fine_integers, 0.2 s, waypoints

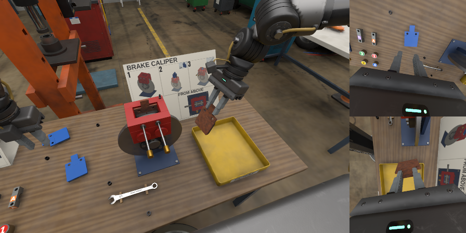R 447 -254 230, -8 36 -93, 97 23 0, 26. L 480 289 212, 0 0 -100, 4 -100 0, 30. Base. Camera 125 -23 617, 63 -19 -75, -29 -96 0
44669,-25396,23035,-17574,-22139,-3401,2579,48026,28942,21189,-31395,-612,-26,2963,0,0,0

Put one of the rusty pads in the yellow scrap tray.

44657,-28565,13403,-19506,-20115,-4345,2087,47965,28970,21228,-31448,-612,-64,2963,4,-1,-5
